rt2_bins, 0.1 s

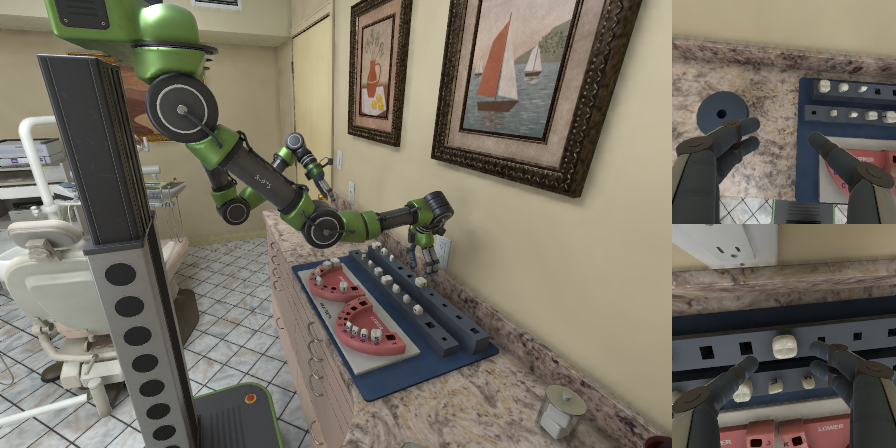R 712 -196 121, 9 -7 -99, 0 -100 7, 56, tips 0 -37 145, 12 36 147, -12 36 146. L 550 220 267, 50 0 -87, -2 -100 -1, 52, tips 0 35 145, 12 -34 147, -12 -34 147. Base. Camera 108 -921 634, 35 86 -37, 93 -38 1

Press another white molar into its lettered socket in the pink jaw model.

0 128 128 128 128 128 128 143 128 128 128 128 128 128 128 128 128 128 128 128 128 128 128 149 128 128 128 128 128 128 128 128 128 128 128 128
